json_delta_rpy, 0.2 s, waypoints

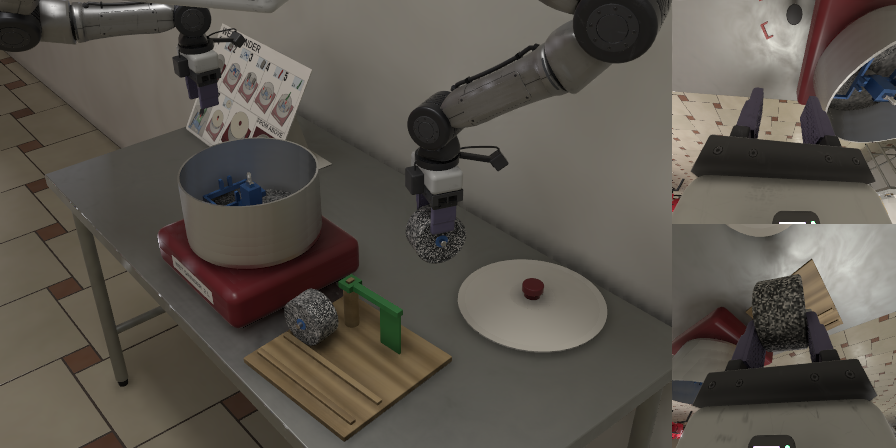R 70 -334 260, 0 0 -100, -79 -61 0, 50. L 301 221 303, 0 0 -100, -60 -80 0, 48. Base. Camera -1026 -615 987, 77 32 -55, 36 -93 -4

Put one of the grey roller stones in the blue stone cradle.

{"right": {"position": {"x": -0.7, "y": -0.9, "z": 2.5}, "rotation": {"roll": -0.1, "pitch": 0.0, "yaw": 0.0}, "grip": 0.43}, "left": {"position": {"x": -0.4, "y": -0.9, "z": 0.0}, "rotation": {"roll": 0.0, "pitch": 0.1, "yaw": 0.1}}, "base": {"forward": 29.1, "left": 46.8, "turn_left": -1.4}}
